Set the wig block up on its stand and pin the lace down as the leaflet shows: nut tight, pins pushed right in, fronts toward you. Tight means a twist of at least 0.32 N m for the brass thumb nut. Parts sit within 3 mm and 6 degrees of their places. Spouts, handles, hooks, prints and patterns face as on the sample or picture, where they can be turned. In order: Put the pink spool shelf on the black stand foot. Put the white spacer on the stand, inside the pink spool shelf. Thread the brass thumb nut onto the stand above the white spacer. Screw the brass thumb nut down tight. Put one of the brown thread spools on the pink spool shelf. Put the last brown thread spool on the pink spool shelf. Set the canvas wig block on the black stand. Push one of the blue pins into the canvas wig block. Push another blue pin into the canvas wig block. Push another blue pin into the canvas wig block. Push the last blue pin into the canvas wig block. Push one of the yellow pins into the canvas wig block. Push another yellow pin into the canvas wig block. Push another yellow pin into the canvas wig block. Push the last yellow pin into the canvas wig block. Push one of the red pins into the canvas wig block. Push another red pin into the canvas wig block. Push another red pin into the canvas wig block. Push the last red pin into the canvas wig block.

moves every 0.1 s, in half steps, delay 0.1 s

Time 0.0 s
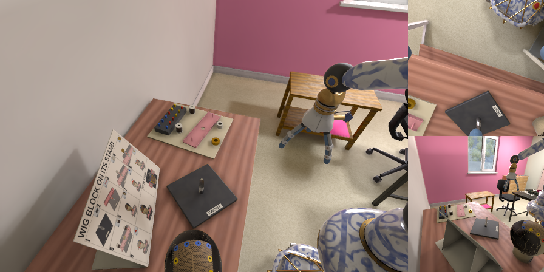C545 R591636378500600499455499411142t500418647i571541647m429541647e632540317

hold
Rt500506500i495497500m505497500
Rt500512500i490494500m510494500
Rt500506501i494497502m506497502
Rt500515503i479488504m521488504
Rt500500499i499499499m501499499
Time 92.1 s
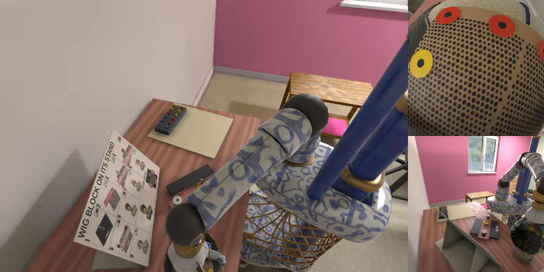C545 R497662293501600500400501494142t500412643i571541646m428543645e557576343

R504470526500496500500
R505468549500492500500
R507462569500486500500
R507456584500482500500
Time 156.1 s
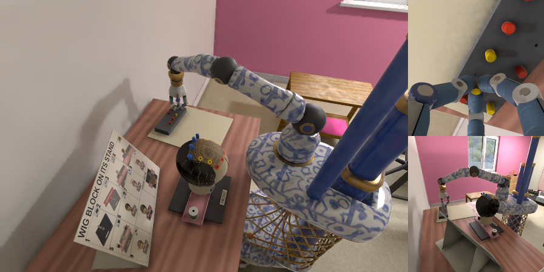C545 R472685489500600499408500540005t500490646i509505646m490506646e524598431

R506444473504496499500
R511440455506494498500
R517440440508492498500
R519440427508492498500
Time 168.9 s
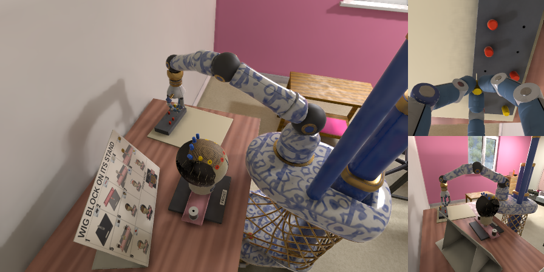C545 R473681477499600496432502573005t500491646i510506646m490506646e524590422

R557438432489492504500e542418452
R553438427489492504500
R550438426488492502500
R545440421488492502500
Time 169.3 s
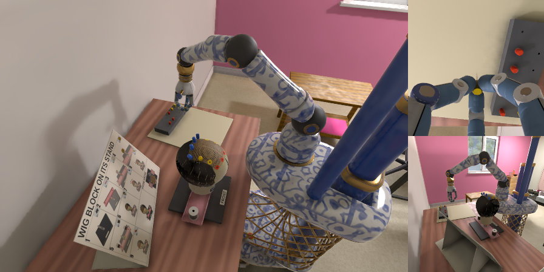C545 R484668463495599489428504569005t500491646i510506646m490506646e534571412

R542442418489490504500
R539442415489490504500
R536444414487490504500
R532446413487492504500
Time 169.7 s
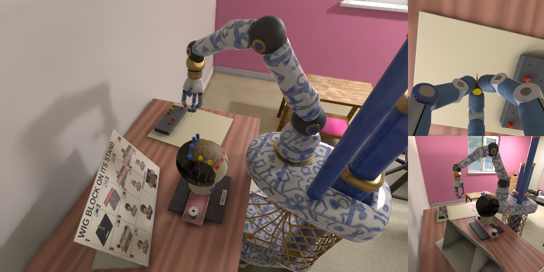C545 R493655445493598481423507563005t500491646i510506646m490506646e548557404

R531446409489492504500
R529446410489490504500
R526446408487490504500
R524446409487492506500
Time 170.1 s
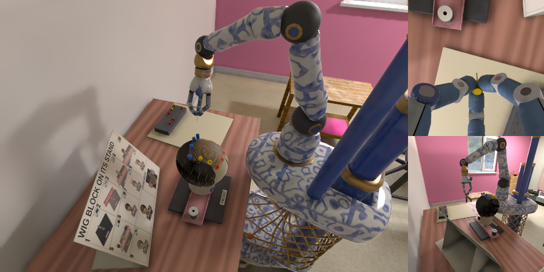C545 R501641422490595471418509557005t500491646i510506646m490506646e570546399

R522446409489492505500
R522446409489492505500
R520448410489492505500
R521450412489492505500
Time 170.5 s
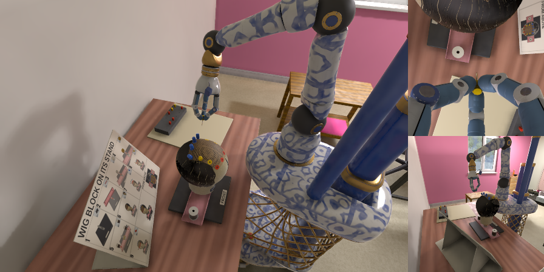C545 R505631405488593465415509552005t500491646i510506646m490506646e584543400

R518456423489492505500
R515466441491494505500
R507482462494496502500
R502496479
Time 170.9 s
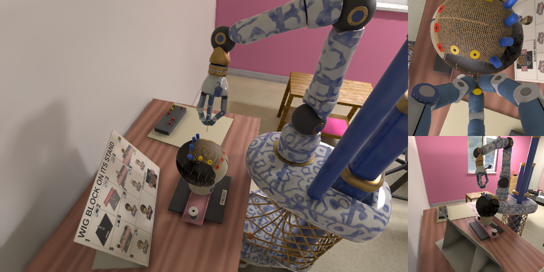C545 R510622388486590458412508547005t500491646i510506646m490506646e596542403

R499502490
R501502497498500501500
R500500500
hold
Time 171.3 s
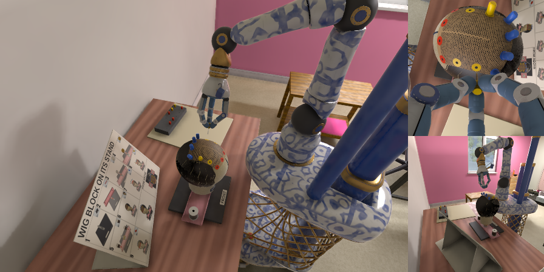C545 R510622385486589457412509546005t500491646i510506646m490506646e596542403

hold
R501504497
R501508496501500502500
R500512494
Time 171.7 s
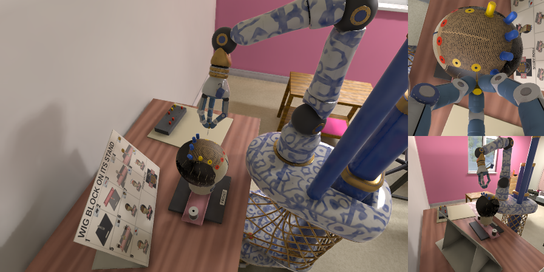C545 R510622385486589457412509546005t500491646i510506646m490506646e596542403

R500514494499502503500
R498512494
R499508496
R499504498
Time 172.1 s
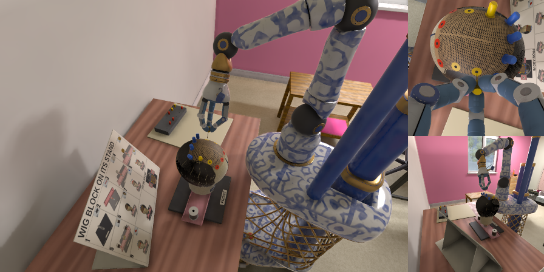C545 R510625383485589456412507547005t500491646i510506646m490506646e596542403

hold
R500500500
hold
Rt500522485i471483476m529483476
R499502496502500499500t500526482i468481471m532481471
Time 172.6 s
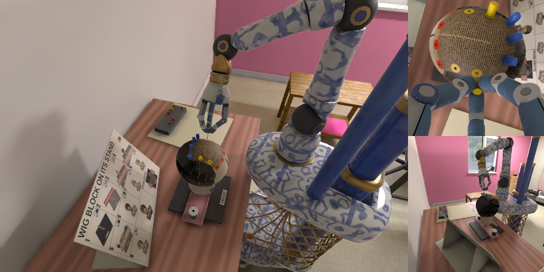C545 R510625383484589456412507547005t500491646i510506646m490506646e596542403

R496502493504500499500i467480470m533481470
R495502489504500499500
R496504487504500499500t500526482
R498506488504500499500
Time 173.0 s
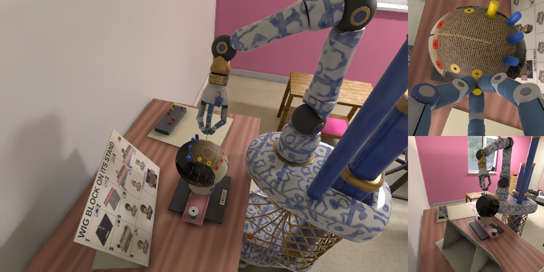C545 R509626381485590459412507547004t500492646i509506646m491506646e595542402

R497508490504498499500
R497512490
R497518490
R497520490
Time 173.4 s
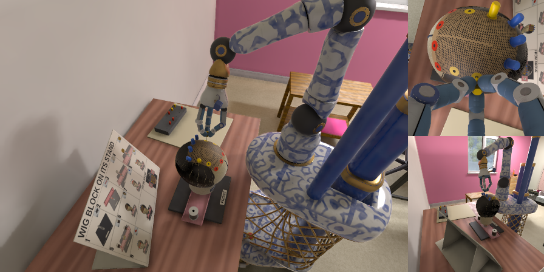C545 R508627380486591460412506546004t500492646i510506646m491506645e594542401

R497520490
R497520490
R497520490
R496520489
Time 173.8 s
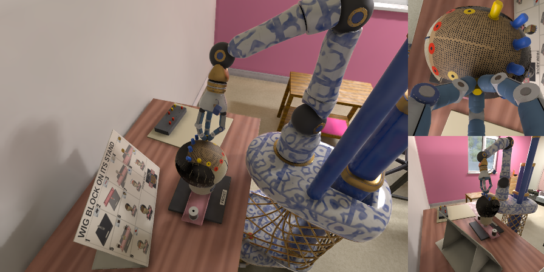C545 R508630378486591460412506546004t500492646i510505646m491506645e592542400

R499518490m532481472
R501508496
R501498504499500498500
R503498510496500499500
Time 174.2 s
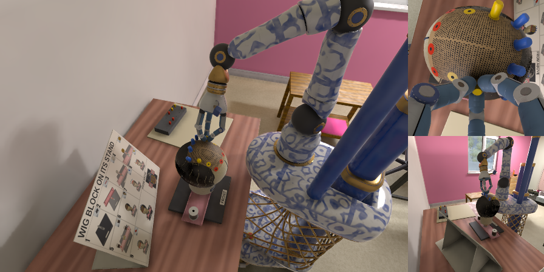C545 R508630378486591460412506546004t500492646i510506646m491506645e592542401

R505500515492500502500t500527481i467481471m532481471
R504500513
R502498506
R500496500498500501500
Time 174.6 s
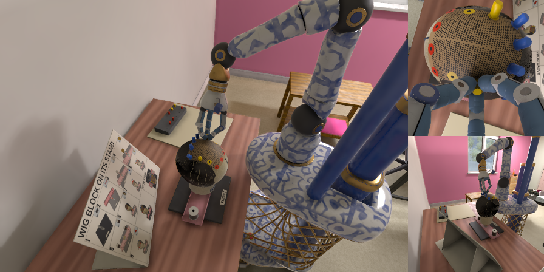C545 R509631381485589457412507546004t500492646i509506646m491506646e592542401

hold
R501498502
Rt500521487i474485480m526485480
Rt500507496i490494494m510494494
R501498502500502500500t500499500i501500500m499500500
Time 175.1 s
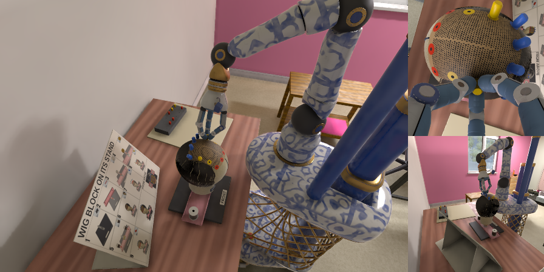C545 R509630381485589456412508546005t500491646i510506646m491506646e592542401

Rt500499500i501501500
R502500499500500500500t500499500i501501500m499501500
Rt500499499i501501499m499501499
R500500500t500494499i504502499m496503499
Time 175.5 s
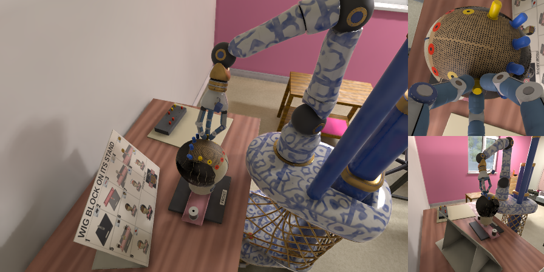C545 R509630381485589457412507547010t500489647i512507647m489507646e593542401

Rt500491500i506503500m493503500
R501498502t500493501i504502501m495502501
R502490506m498501501
R502484512
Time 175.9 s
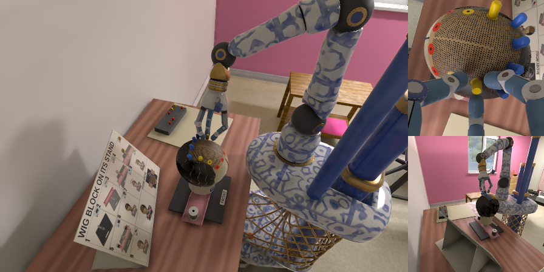C545 R509630381485589457412508547022t500481646i517510646m483510646e593542401

R500488521502500499500
R494498535504498499500
R485512555506498498500
R479524574508498498500
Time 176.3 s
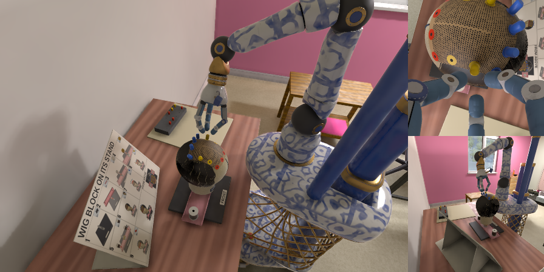C545 R507629389485590459411507546023t500481647i517510647m484510646e591542401

R475532589510498497500
R471536595512500498500
R467538598512500498500e421518487
R465540597511498496500
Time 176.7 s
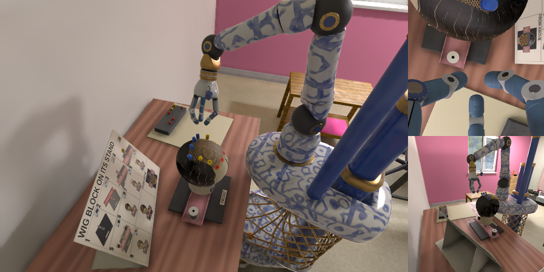C545 R501637410487593465411505546023t500481647i517510647m484510646e575544399

R462542593514498498500
R462544593514498498500
R459546590512498498500
R456548589512500498500
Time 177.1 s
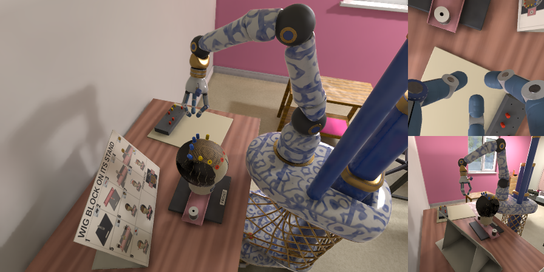C545 R494645428490595472410504544023t500481647i517510647m484510646e560550399

R455550585512500498500
R453554586512498498500
R453556584512498498500e430562532
R454556583514498498500
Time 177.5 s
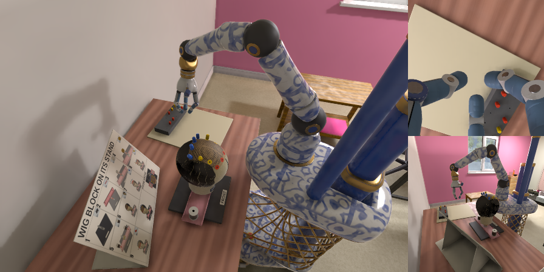C545 R484657447493598479410503543023t500481647i517510647m484510646e543561406

R454556583514498498500
R453558584513500500500
R454558583513500500500
R457558584512498498500
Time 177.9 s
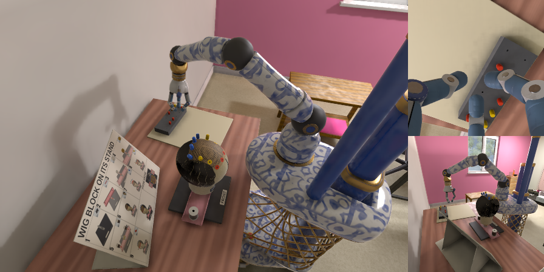C545 R473671468496599489409501542023t500481647i517510647m484510646e528581418

R457556584512498498500
R458556586513498500500
R463550578511500501500
R470544566509500501500
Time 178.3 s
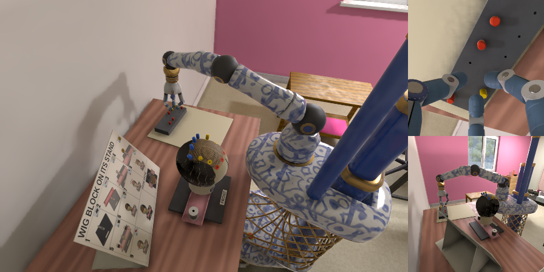C545 R465683486499600496409500541023t500481647i517510647m484510646e523603433

R479538546506500500500
R487534525504500501500
R493528511
R495522504
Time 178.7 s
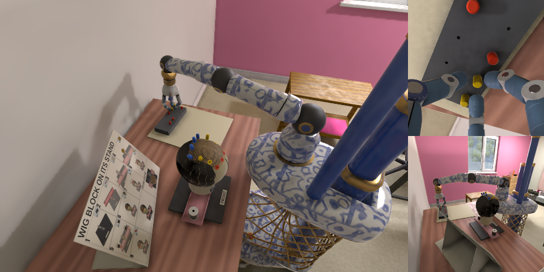C545 R462691493499600500408499540023t500481647i517510647m484510646e524616441

R498514501
hold
hold
hold
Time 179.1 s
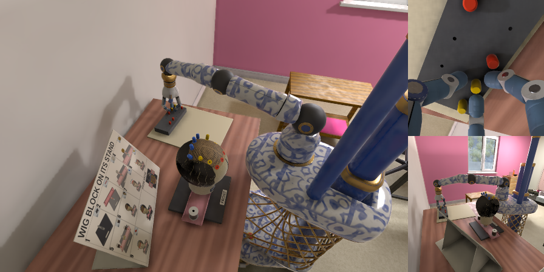C545 R462693493499600500409499540023t500481647i517510647m484510646e524617441

Rt500503500i497498500m502498500
Rt500505500i495497500m504497500
Rt500505500
Rt500505500i495497500m504497500
Rt500505500i495497500m504497500
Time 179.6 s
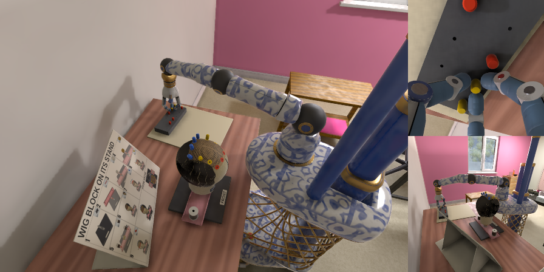C545 R462693493498600500409499540012t500486647i512507647m487507647e524617441

Rt500505500i495497500m504498500
Rt500501500i499499500m502499500
R500498500t500508495i489494493m510494494
R500490500t500516490i480488485m519489486
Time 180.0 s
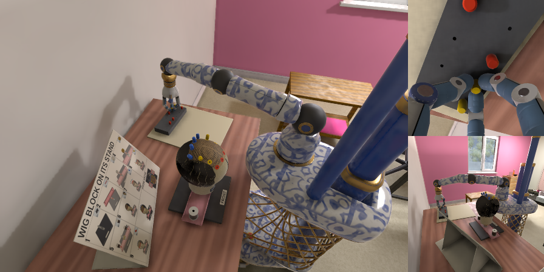C545 R462693493498600500409499540008t500488647i510506647m489506647e524617441

R500480500t500521487i473485479m526485480
R501468497i475485480m525486481
R503460495502498499500
R514462483504490501500
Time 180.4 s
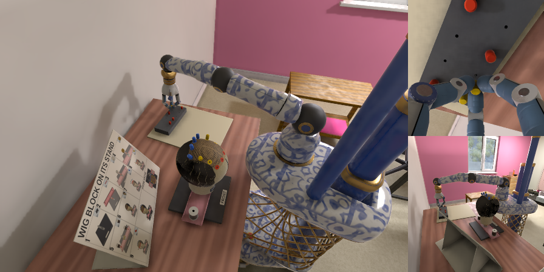C545 R462687493498600500408499540005t500490646i508505646m490505646e524614440

R529468466504484501500e489410430
R542464447506478500500
R547456435508472500500
R550448426510468499500
